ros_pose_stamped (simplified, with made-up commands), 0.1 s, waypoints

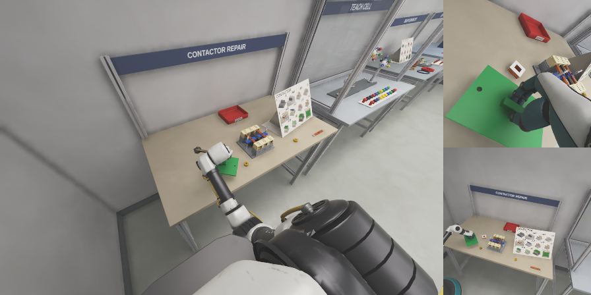R 488 -304 76, 1 0 -100, 73 -69 1, 11, tips 15 34 124, 24 60 125, 6 61 125, -10 43 56, -22 42 51. Base. Head -32 46. Camera 60 -45 709, 59 -36 -72, -52 -85 0
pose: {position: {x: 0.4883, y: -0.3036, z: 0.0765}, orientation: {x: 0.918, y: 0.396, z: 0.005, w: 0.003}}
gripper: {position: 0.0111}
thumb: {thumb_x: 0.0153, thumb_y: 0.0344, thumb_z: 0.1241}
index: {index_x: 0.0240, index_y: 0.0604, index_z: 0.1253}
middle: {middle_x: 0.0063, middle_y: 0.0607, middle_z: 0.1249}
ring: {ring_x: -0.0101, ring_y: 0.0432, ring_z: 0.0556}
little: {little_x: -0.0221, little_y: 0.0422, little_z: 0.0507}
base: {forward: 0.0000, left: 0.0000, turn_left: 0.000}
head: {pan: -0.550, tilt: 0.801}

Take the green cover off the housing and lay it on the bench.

pose: {position: {x: 0.4861, y: -0.2986, z: 0.0421}, orientation: {x: 0.927, y: 0.376, z: 0.005, w: 0.002}}
gripper: {position: 0.0000}
thumb: {thumb_x: 0.0166, thumb_y: 0.0506, thumb_z: 0.1185}
index: {index_x: 0.0226, index_y: 0.0522, index_z: 0.1226}
middle: {middle_x: 0.0055, middle_y: 0.0537, middle_z: 0.1222}
ring: {ring_x: -0.0103, ring_y: 0.0435, ring_z: 0.0555}
little: {little_x: -0.0217, little_y: 0.0422, little_z: 0.0507}
base: {forward: -0.0002, left: 0.0000, turn_left: 0.000}
head: {pan: -0.541, tilt: 0.801}
